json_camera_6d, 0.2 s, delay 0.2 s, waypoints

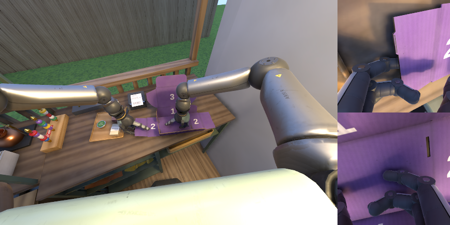R 83 80 755, 5 54 84, 100 -3 -4, 59, tips 0 -98 131, 23 -7 135, 0 -21 98, -23 -7 133. L -219 113 717, 24 62 74, 97 -8 -24, 59, tips 0 99 130, 23 7 134, 0 22 97, -23 6 135. Base. Head -7 53. Camera 659, 0 -60 -80
{"right": {"position": [0.083, 0.080, 0.755], "rotation": [-0.007, -0.842, 0.539, 0.999, -0.033, -0.038], "gripper": 0.059, "thumb": [0.000, -0.098, 0.131], "index": [0.023, -0.007, 0.135], "middle": [0.000, -0.021, 0.098], "ring": [-0.023, -0.007, 0.133]}, "left": {"position": [-0.219, 0.113, 0.717], "rotation": [0.085, -0.777, 0.624, 0.968, -0.084, -0.236], "gripper": 0.059, "thumb": [0.000, 0.099, 0.130], "index": [0.023, 0.007, 0.134], "middle": [0.000, 0.022, 0.097], "ring": [-0.023, 0.006, 0.135]}, "base": [0.000, 0.000, 0.000], "head": [-0.125, 0.925]}

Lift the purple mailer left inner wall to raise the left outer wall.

{"right": {"position": [0.087, 0.087, 0.762], "rotation": [-0.007, -0.846, 0.534, 0.995, -0.058, -0.079], "gripper": 0.044, "thumb": [0.000, -0.090, 0.137], "index": [0.023, -0.006, 0.135], "middle": [0.000, -0.021, 0.098], "ring": [-0.023, 0.003, 0.140]}, "left": {"position": [-0.209, 0.109, 0.712], "rotation": [-0.062, -0.808, 0.587, 0.990, -0.122, -0.064], "gripper": 0.058, "thumb": [0.000, 0.099, 0.130], "index": [0.023, 0.008, 0.134], "middle": [0.000, 0.022, 0.097], "ring": [-0.023, 0.007, 0.134]}, "base": [0.000, 0.001, 0.000], "head": [-0.127, 0.927]}
